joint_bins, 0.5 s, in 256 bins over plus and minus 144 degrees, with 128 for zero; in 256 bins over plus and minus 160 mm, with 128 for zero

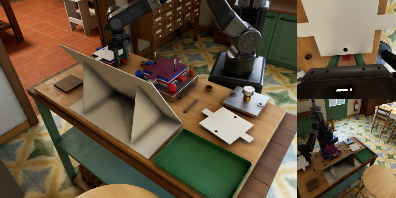R joints 60 47 67 0 66 47, 297 -543 42, 0 0 -100, -96 29 0, 46. Torso joints 328. Base. Camera 1228 34 645, -71 -34 -62, -39 92 -6

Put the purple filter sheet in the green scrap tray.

128 125 126 128 133 127 107 128 128 128 128
